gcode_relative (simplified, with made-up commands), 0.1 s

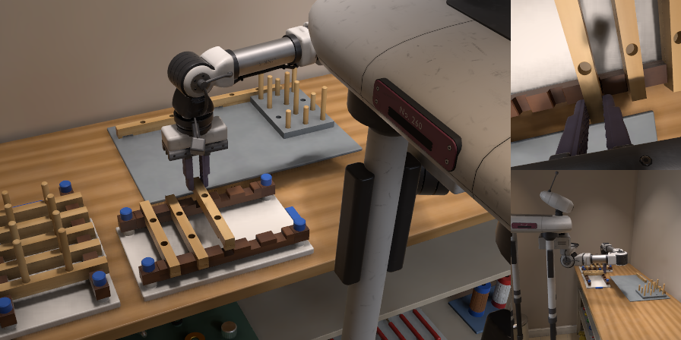R 566 244 88, 1 0 -100, 2 100 0, 17. Base. Camera -467 563 855, 76 -32 -57, -39 -92 0

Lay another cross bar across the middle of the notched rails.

G91 G1 X-0.4 Y-0.6 Z-1.1 A0.0 B0.0 C0.0 S0.0
